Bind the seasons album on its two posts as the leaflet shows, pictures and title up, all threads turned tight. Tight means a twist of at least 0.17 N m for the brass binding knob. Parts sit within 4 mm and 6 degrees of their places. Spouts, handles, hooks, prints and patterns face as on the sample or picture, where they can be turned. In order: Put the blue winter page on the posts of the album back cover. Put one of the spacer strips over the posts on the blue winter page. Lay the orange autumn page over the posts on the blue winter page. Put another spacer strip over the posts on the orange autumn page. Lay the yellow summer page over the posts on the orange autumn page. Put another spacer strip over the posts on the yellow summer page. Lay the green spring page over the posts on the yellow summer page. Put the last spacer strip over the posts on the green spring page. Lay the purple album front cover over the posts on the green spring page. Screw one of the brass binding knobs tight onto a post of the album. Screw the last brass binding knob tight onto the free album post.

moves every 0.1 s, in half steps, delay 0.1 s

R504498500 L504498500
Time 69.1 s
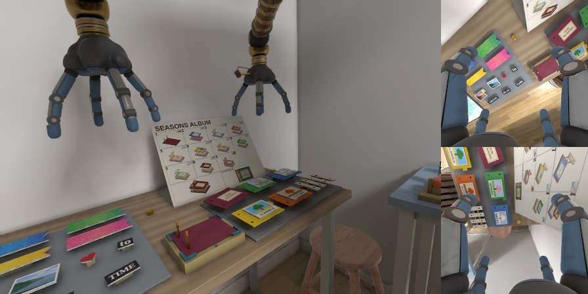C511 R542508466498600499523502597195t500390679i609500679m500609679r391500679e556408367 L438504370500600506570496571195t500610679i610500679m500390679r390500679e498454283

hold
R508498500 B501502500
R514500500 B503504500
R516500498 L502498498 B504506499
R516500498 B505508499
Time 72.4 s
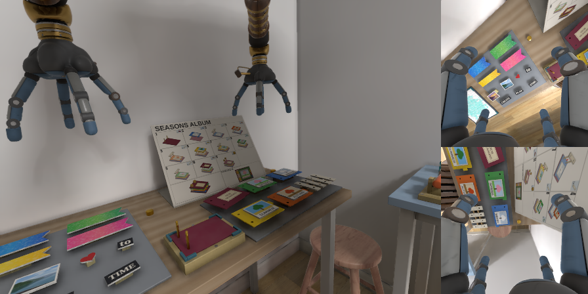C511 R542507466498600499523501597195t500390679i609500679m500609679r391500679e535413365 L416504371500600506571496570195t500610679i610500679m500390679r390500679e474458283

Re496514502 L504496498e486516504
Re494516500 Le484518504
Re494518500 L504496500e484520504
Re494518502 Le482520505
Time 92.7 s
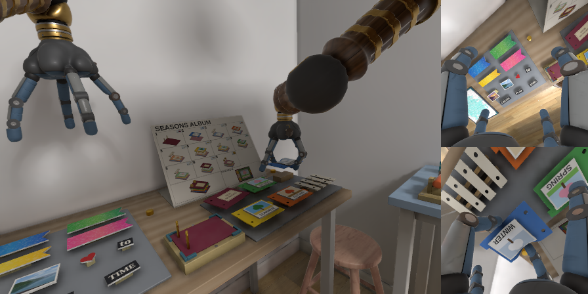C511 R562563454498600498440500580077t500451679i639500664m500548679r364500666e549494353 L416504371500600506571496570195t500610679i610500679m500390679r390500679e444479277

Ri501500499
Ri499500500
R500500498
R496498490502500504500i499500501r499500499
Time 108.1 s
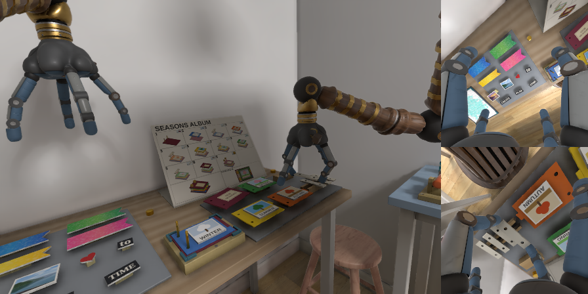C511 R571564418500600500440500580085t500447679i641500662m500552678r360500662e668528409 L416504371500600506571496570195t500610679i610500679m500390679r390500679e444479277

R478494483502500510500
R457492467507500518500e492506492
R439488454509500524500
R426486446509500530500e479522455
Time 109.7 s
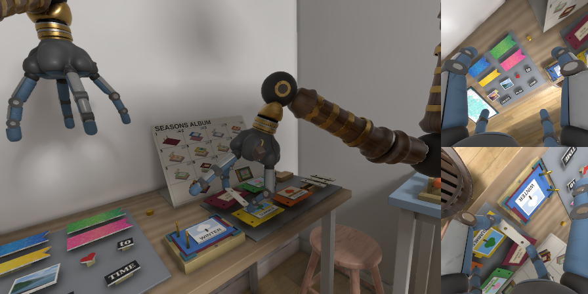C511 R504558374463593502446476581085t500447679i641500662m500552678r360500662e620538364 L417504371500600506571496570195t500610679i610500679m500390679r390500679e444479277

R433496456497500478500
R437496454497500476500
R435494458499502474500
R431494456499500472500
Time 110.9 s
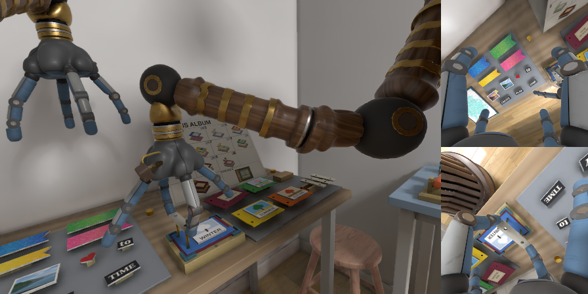C511 R474559354500600500442500581085t500447679i641500662m500552678r360500662e574516341 L417504371500600506571496570195t500610679i610500679m500390679r390500679e444479278

hold
hold
hold
R502500500
R502504500500502500500
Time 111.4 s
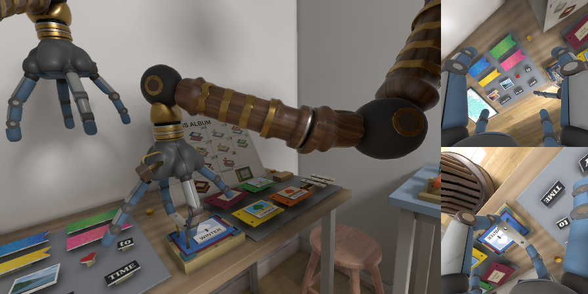C511 R474560354500600500442500581085t500447679i641500662m500552678r360500662e574516341 L416504371500600506571496570195t500610679i610500679m500390679r390500679e444479277

R502506500
R504508498
R504508498
R502510500e496496494
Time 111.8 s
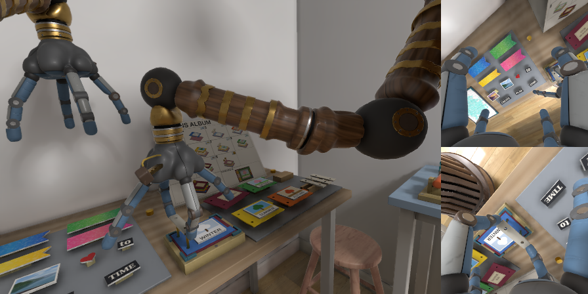C511 R474562353500600500442500582085t500447679i641500662m500552678r360500662e575516341 L416504371500600506571496570195t500610679i610500679m500390679r390500679e444479277

R502512500
R504516500
R504518502
R502518500
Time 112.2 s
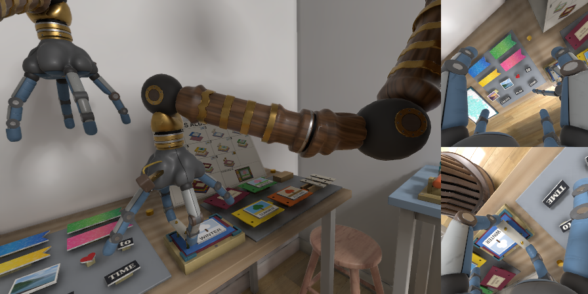C511 R474565354500600500442500582085t500447679i641500662m500552678r360500662e576517341 L416504371500600506571496570195t500610679i610500679m500390679r390500679e444479277

R502516500
R504516500m500499500
R502510500t500501500
R502504500t500499500m500501500
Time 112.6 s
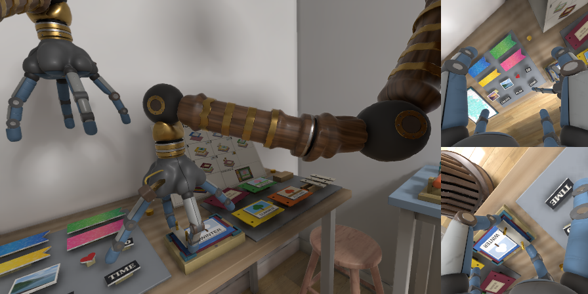C511 R474569354500600500442500582085t500447679i641500662m500553679r360500662e576517341 L416504371500600506571496570195t500610679i610500679m500390679r390500679e444479277

Rt500498500m500501500
Rt500497500m500502500
Rt500497500m500503500
Rt500496500i502500498m500505500r497500498
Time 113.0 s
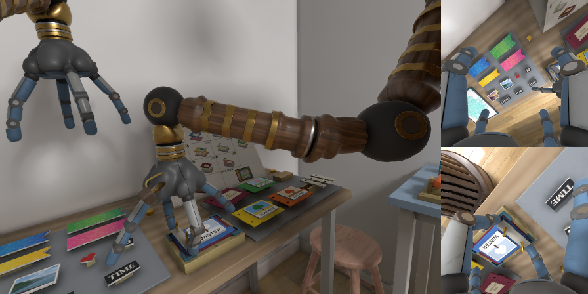C511 R474569354500600500442500582089t500445679i641500662m500554679r360500662e576517341 L416504371500600506571496570195t500610679i610500679m500390679r390500679e444479277

Ri504500497r496500497
Rt500498500i504500497m500503500r496500497
Rt500499500i503500498r497500498
Rr498500498e494500514
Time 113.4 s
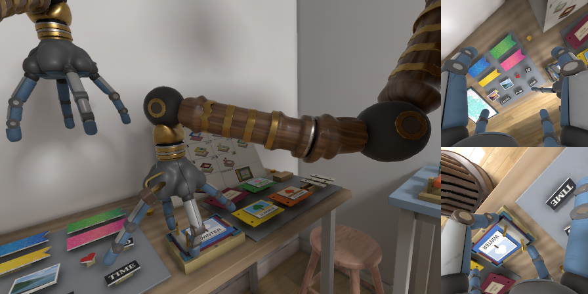C511 R474569354500600500442500582097t500441679i645500658m500558679r356500659e576517341 L416504371500600506571496570195t500610679i610500679m500390679r390500679e444479277

Rr499500499e497504530
R502498500i501500499e497506536
Ri502500498e495506538
Re495504536
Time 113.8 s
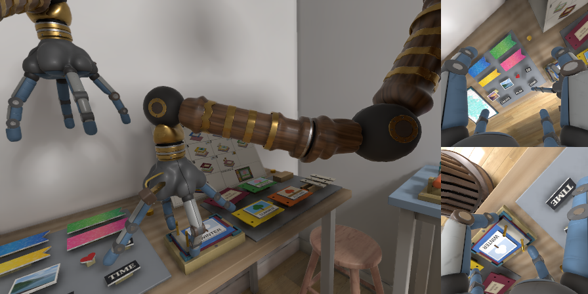C511 R474569354500600501442500582098t500441679i644500659m500559679r357500661e576519349 L416504371500600506571496570195t500610679i610500679m500390679r390500679e444479277

Re495502534
Re495502534
Re495502536
Re495500534
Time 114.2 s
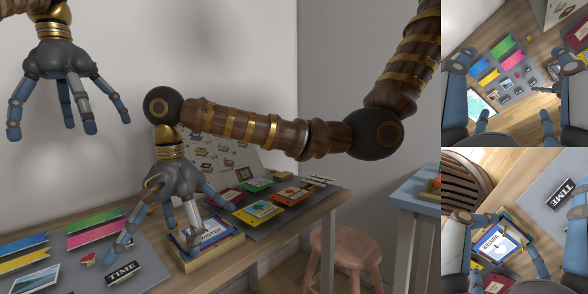C511 R474569354500600501442500582098t500441679i644500660m500559679r357500661e576521356 L416504371500600506571496570195t500610679i610500679m500390679r390500679e444479277

Ri503500497e493498534
Re493498534
Re493496534
Re493496534
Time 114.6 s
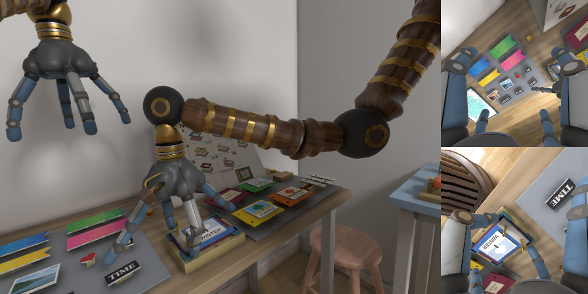C511 R474569354500600501442500582098t500441679i644500660m500559679r357500661e576521364 L416504371500600506571496570195t500610679i610500679m500390679r390500679e444479277

Re493494534
Re491494534
Re491492534
Re491492534
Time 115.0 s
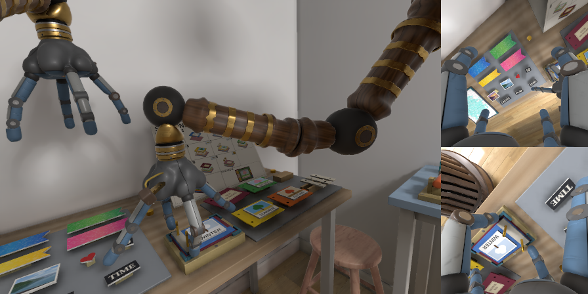C511 R474570354500600501442500582098t500441679i644500660m500559679r357500661e575520371 L416504371500600506571496570195t500610679i610500679m500390679r390500679e444479277

Re489490534
Re489490534
Re489488534
Re489486536
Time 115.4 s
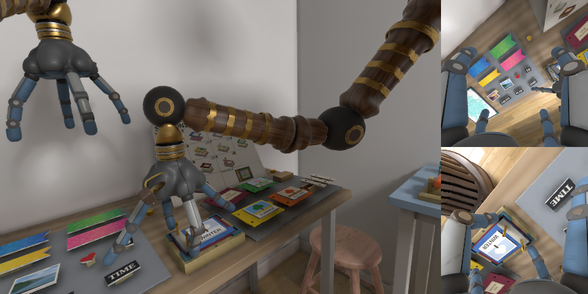C511 R474569354500600501442500582098t500441679i644500660m500559679r357500661e573519379 L416504371500600506571496570195t500610679i610500679m500390679r390500679e444479277

Re487484536
Re487484536
Re487482536
Re485480538
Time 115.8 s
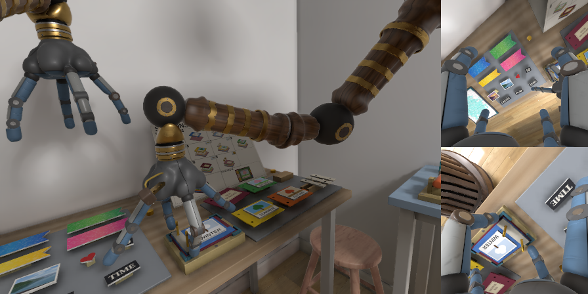C511 R474570354500600501442499582098t500441679i644500660m500559679r357500661e571516387 L416504371500600506571496570195t500610679i610500679m500390679r390500679e444479277

Re485478538
Re483476538
Re483474538
R502496500e481472537
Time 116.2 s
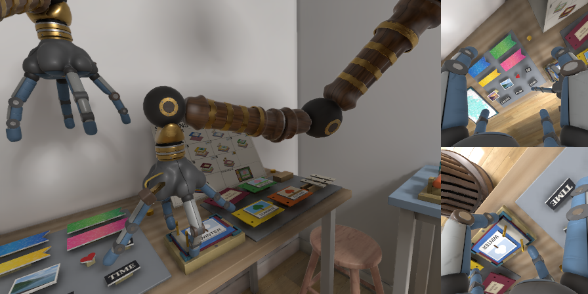C511 R474570354500600501442499582098t500441679i644500660m500559679r357500661e569512395 L416504371500600506571496570195t500610679i610500679m500390679r390500679e444479277

Re481470537
Re481468537
R502498498e479464537
Re479462535
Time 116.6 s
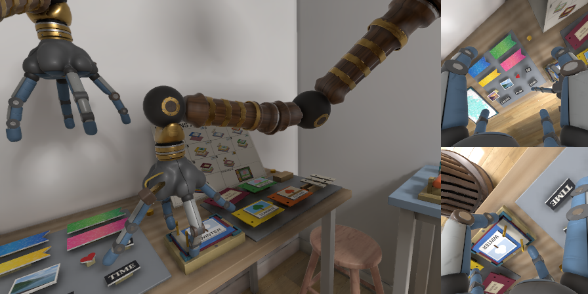C511 R474569354500600501442499582098t500441679i644500660m500559679r357500661e565505404 L416504371500600506571496570195t500610679i610500679m500390679r390500679e444479277

Re479462533
Re477458533
Re477456531
R504492502e479460525
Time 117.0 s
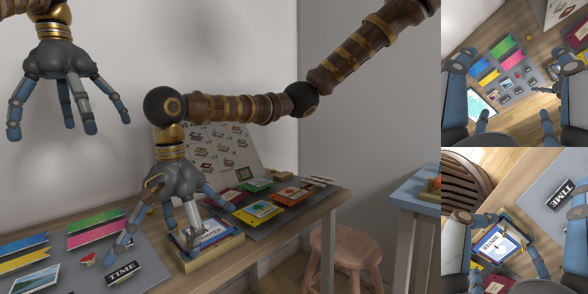C511 R474570353500600501442499582098t500441679i644500660m500559679r357500661e561496411 L416504371500600506571496570195t500610679i610500679m500390679r390500679e444479277

R504486500e484470516
R508476502498500502500e497482518
R518466509500500506500e513494528
R539466521500498512500e539512545
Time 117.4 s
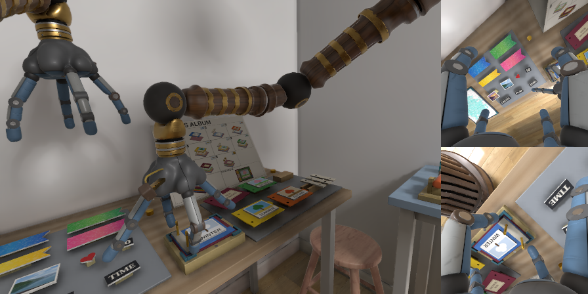C511 R475566354498600500443499582098t500441679i644500660m500559679r357500661e561492417 L416504371500600506571496570195t500610679i610500679m500390679r390500679e444479277

R559474534501498522500e574530564
R573482542501500526500e598538569
R577486542501500528500e602530567
R575490542503500528500e592502577
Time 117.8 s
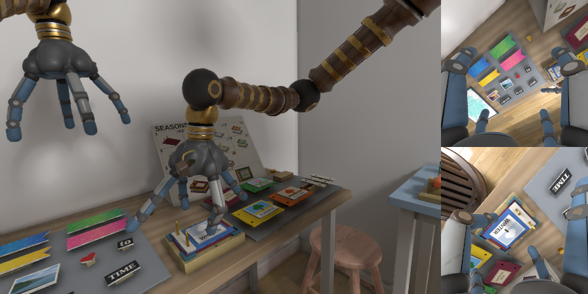C511 R487560362481598501443489581098t500441679i644500660m500559679r357500661e581500433 L417504371500600506571496570195t500610679i610500679m500390679r390500679e444479277

R577494544503500524500e586480582
R581496548503498522500e598488571
R587496550504498516500e606498555
R591496551504500508500e599492547
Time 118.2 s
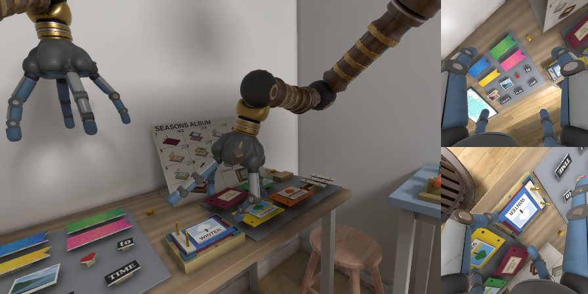C511 R504559372462592502446476581098t500441679i644500660m500559679r357500661e604498449 L416504371500600506571496570195t500610679i610500679m500390679r390500679e444480277

R592498553504500500500e587480544
R592502555504500492500e575472542
R590504558501500482500e561466538
R588508558499500472500e549460537
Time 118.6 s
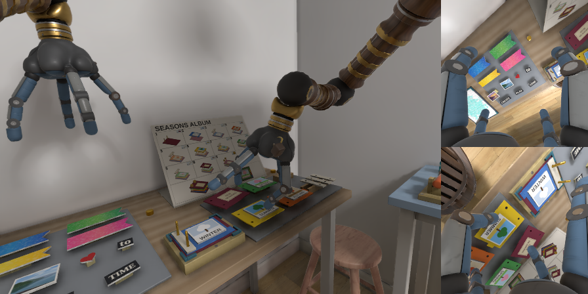C511 R524559385462593504446474580098t500441679i644500660m500559679r357500661e623493459 L417504371500600506571496570195t500610679i610500679m500390679r390500679e444480277

R588510558497500468500e541456533
R588510558497498466500e539456531
R582510554495498466500e531460525
R571512548495500468500e525466521
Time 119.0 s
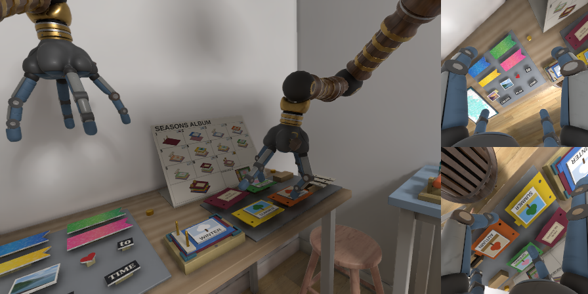C511 R544561397484599502441489580098t500441679i644500660m500559679r357500661e633484466 L416504371500600506571496570195t500610679i610500679m500390679r390500679e444479277

R551512537497500476500
R531510521498500486500
R514506512500500492500
hold
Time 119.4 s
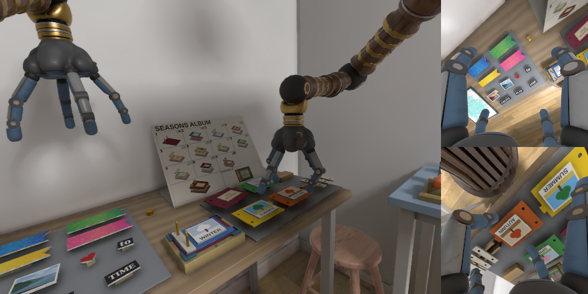C511 R554564404498600499440500580098t500441679i644500660m500559679r357500661e637481467 L416504371500600506571496570195t500610679i610500679m500390679r390500679e444479277

hold
R502498500
hold
hold
R502500500i502500498
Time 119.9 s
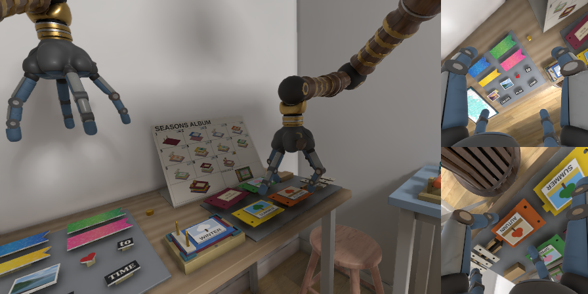C511 R554564404499600499440500580098t500441679i644500660m500559679r357500661e636480468 L416504371500600506571496570195t500610679i610500679m500390679r390500679e444479277

R500506500t500501500m500498500r497500497
R500512500i500500499r499500499
R498520502i503500497r497500497
R498526502t500502500i502500498m500498500r497500498
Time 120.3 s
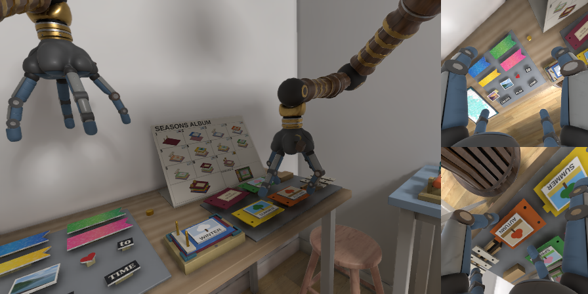C511 R553567404499600500440500580096t500442679i641500662m500557679r359500662e636482467 L416504371500600506571496570195t500610679i610500679m500390679r390500679e444479277

R498526500t500501500i505500496m500501500
R500524500t500502500i505500495m500498500r496500496
R502516498t500505500m500495500r497500497
R502508500m500495500
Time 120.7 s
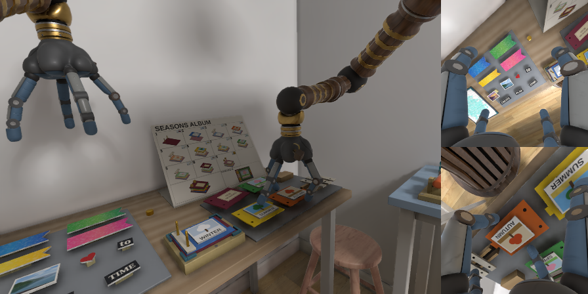C511 R553572404499600499440500580091t500445679i642500662m500555679r355500658e636484466 L416504371500600506571496570195t500610679i610500679m500390679r390500679e444479277

R502504500t500505500m500495500
Rt500501500i505500496m500498500r500500501
Ri503500497r503500503
Rt500501500i502500498m500497500r505500504
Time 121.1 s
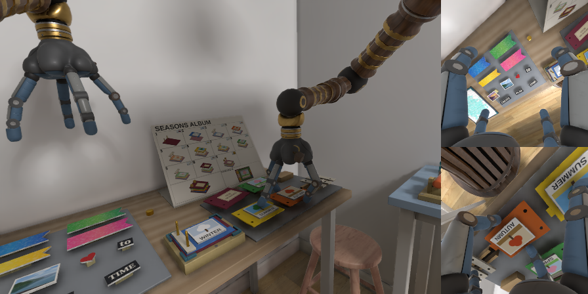C511 R552573404499600499440500580085t500448679i642500661m500553679r354500658e636484465 L416504371500600506571496570195t500610679i610500679m500390679r390500679e444479277

Rr503500503
Ri502500498
R504498500t500502499
R504494500m500498499r498500498
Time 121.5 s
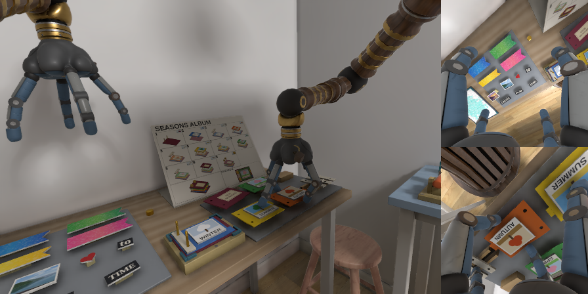C511 R553572404499600500440500580085t500448679i638500664m500552679r359500662e636484465 L416504371500600506571496570195t500610679i610500679m500390679r390500679e444479277

R502488500e494490506
R502474500t500502500
R502462500
R502464498
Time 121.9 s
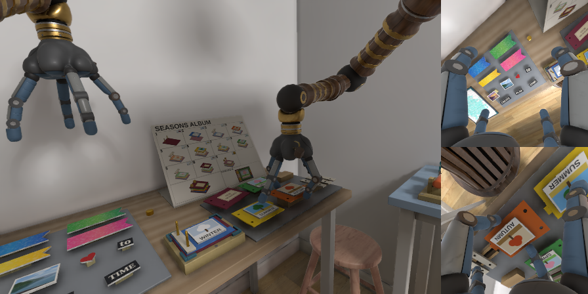C511 R553567405499600500440500580084t500448679i638500665m500552679r362500664e636482467 L416504371500600506571496570195t500610679i610500679m500390679r390500679e444479277

R502474500
R502486500
hold
hold
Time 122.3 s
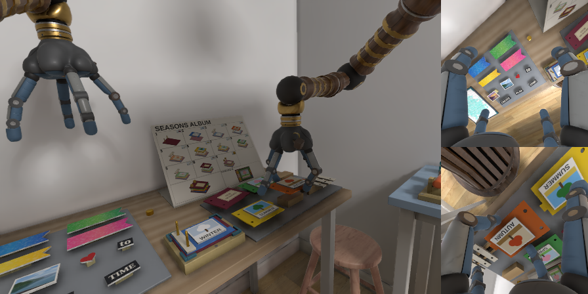C511 R552564405499600500440500580084t500448679i638500665m500552679r362500664e635481467 L416504371500600506571496570195t500610679i610500679m500390679r390500679e444479277

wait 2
R492496492500502504500
R478494483500502510500
R457494469503500518500e476514491
R439492458505500526500e466522485
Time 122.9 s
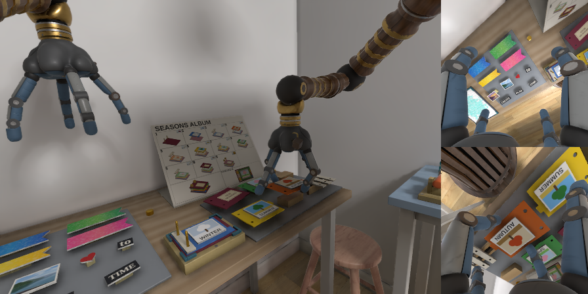C511 R547563401492600500441495580084t500448679i638500665m500552679r362500665e633483466 L417504371500600506571496570195t500610679i610500679m500390679r390500679e444479277

R425490448507500532500e461536477
R418488442507500534500e457542469
R416488440505500532500e451540465
R414490442503500526500e443538464
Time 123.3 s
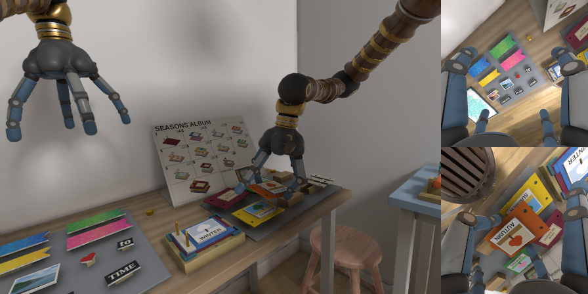C511 R530561390472596504443480580084t500448679i638500665m500552679r362500665e622491459 L416504371500600506571496570195t500610679i610500679m500390679r390500679e444479277

R410492442e421532460
R410492444498500500500e401524453
R417494448496500486500e396522445
R423494452495500478500e392510443
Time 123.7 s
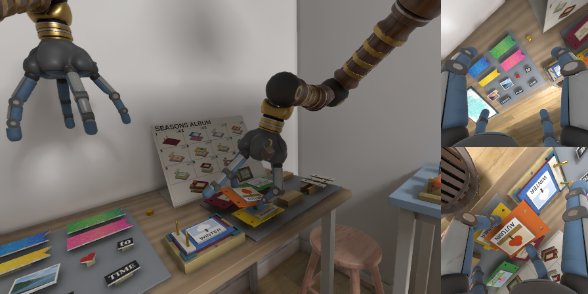C511 R510560378468595504444478580084t500448679i638500665m500552679r362500665e602497448 L416504371500600506571496570195t500610679i610500679m500390679r390500679e444479277

R427492454495500476500e386490445
R429492454495500476500e386478445
R431494456497500476500e390472441
R439498462497500480500e408472445
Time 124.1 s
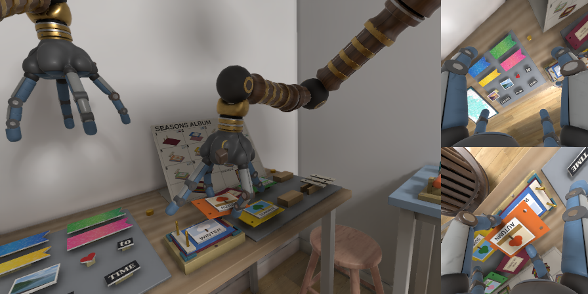C511 R494559367488599501442492581084t500448679i638500665m500552679r362500665e576493435 L416504371500600506571496570195t500610679i610500679m500390679r390500679e444479277

R453502469498500484500
R474504483498500492500
R492504492498500498500
R502502500
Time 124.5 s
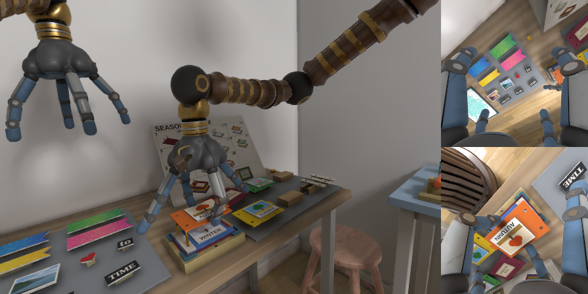C511 R485560361500600500441500581084t500448679i638500665m500552679r362500665e566490427 L416504371500600506571496570195t500610679i610500679m500390679r390500679e444479277

hold
hold
R502500498
hold
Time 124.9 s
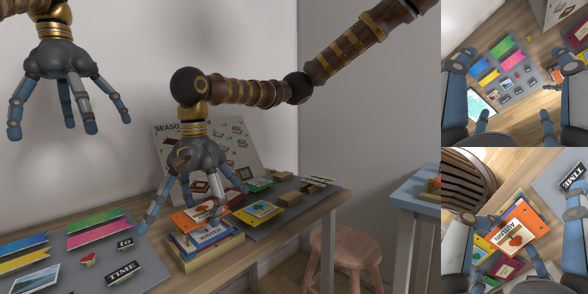C511 R485560362499600499441500581084t500448679i638500665m500552679r362500665e567491428 L417504371500600506571496570195t500610679i610500679m500390679r390500679e444479277

hold
hold
R504500500
R504504500
